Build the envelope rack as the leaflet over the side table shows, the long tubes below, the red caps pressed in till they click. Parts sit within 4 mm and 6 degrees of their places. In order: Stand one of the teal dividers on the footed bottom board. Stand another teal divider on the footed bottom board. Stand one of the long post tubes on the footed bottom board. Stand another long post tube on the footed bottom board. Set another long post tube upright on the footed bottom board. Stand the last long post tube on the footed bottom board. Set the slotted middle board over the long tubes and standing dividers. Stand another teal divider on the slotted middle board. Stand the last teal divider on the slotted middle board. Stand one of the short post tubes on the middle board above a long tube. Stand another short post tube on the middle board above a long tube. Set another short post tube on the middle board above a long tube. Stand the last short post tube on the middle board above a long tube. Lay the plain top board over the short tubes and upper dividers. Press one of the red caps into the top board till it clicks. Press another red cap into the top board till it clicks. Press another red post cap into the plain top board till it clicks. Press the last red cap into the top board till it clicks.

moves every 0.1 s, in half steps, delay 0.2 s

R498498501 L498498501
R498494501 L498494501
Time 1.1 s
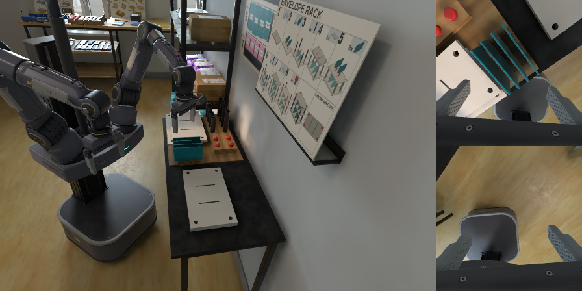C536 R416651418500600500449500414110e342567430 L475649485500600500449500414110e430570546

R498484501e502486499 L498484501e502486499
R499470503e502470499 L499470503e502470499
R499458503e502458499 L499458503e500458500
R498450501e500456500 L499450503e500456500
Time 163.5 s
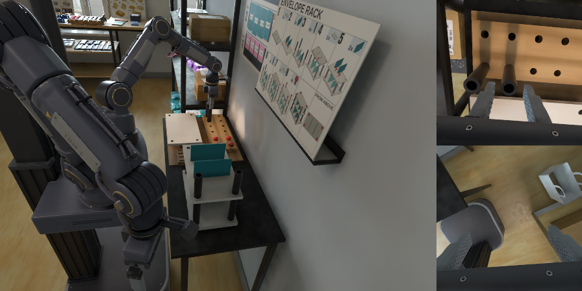C536 R474636323500600500486500401110e419532355 L503663561500600500520500402041e441563535

L498554501
L497542499
L497528499
L499514498
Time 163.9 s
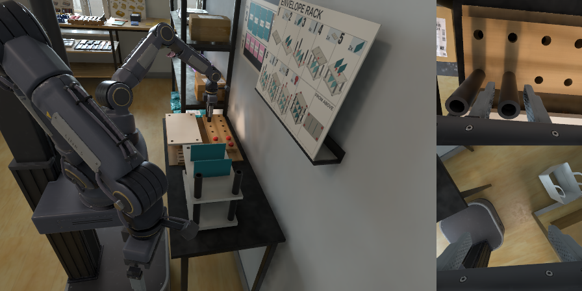C536 R474636323500600500486500401110e419532355 L503675561500600500520500402041e444569537

hold
hold
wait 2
L498498501500500500460
hold
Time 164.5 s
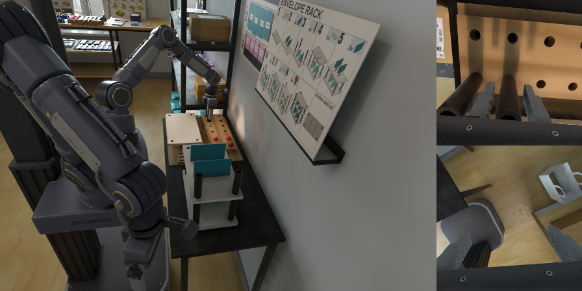C536 R474636323500600500486500401110e419532355 L503678561500600500520500402041e445571538

L497498499
hold
hold
hold
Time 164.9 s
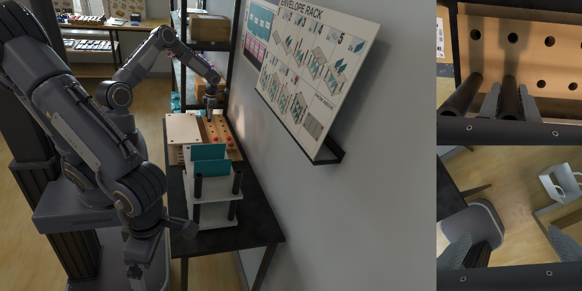C536 R474636323500600500486500401110e419532355 L503678561500600500520500402025e445571538

L500494500
L500478500
L499456498
L498430494
L498410488
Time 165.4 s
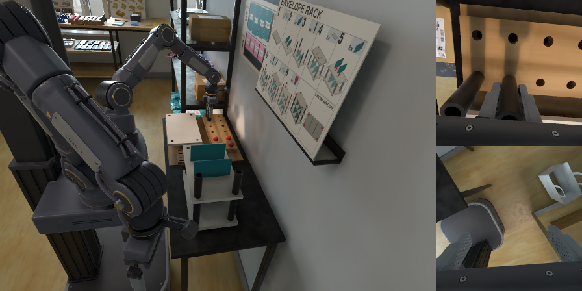C536 R474636323500600500486500401110e419532355 L503674561500600500520500402024e444569537

L501414464
L503430438
L507444416
L507454403e488464468
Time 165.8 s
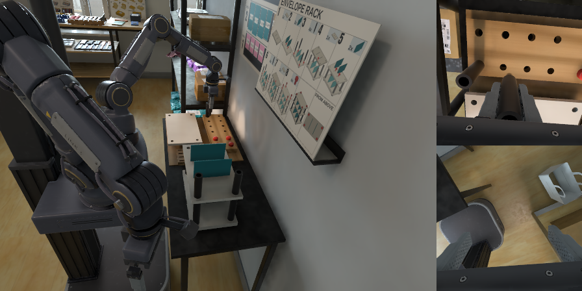C536 R474636323500600500486500401110e419532355 L503658555500600500520500402024e440561533

L507460399
L507462397
L508460394
L507460397
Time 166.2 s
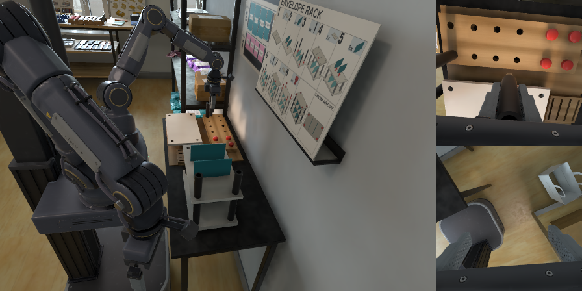C536 R474636323500600500486500401110e419532355 L505648535500600500520500402024e438552525

L506460395
L506460395
L509458396
L507460399
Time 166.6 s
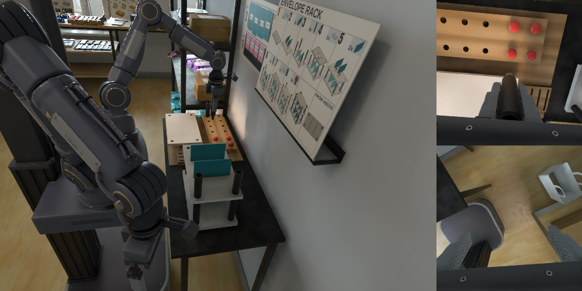C536 R474636323500600500486500401110e419532355 L507640513500600500520500402024e437546518

L507460397
L506460395
L507460397
L508460401e523498474
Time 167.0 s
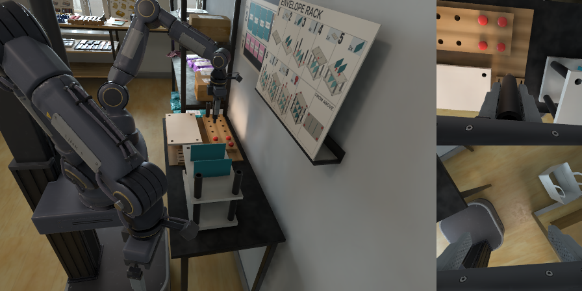C536 R474636323500600500486500401110e419532355 L509632490500600500520500402024e439543511

L506460401e525500473
L507464403e528502468
L505478417
L504494434
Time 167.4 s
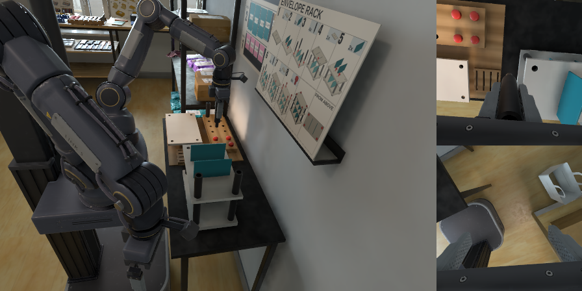C536 R475636323500600500486500401110e419532355 L510623469500600500520500402024e443542504

L501510458
L500522479
L498516494
hold
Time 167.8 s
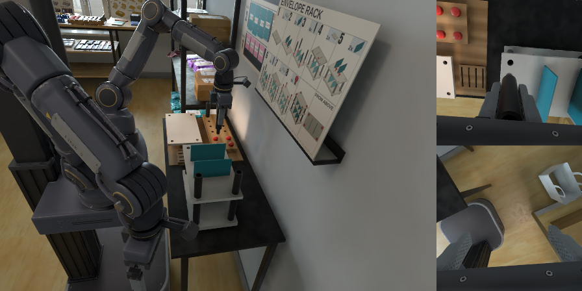C536 R475636323500600500486500401110e419532355 L511623456500600500520500402024e449543498

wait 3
L497498503
hold
L497500503
hold
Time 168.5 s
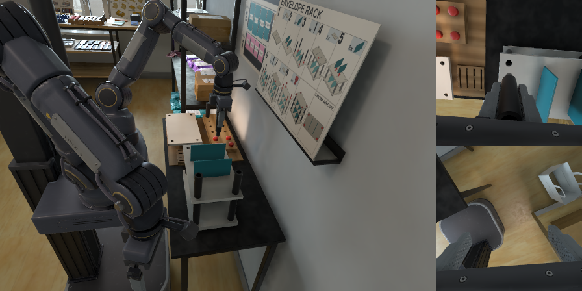C536 R474636323500600500486500401110e419532355 L511625456500600500520500402024e449544498

hold
hold
L503512501500500500506
L508530504
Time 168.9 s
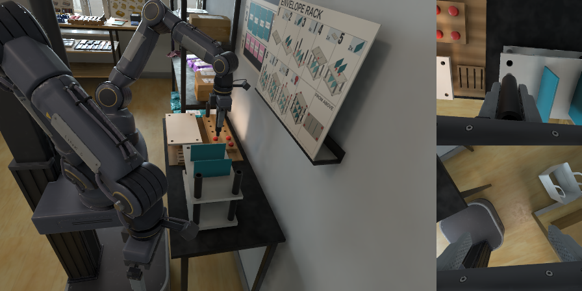C536 R474636323500600500486500401110e419532355 L511625456500600500520500402024e449544498

L510542505
L508544504499500498500
L505540503
L501530502
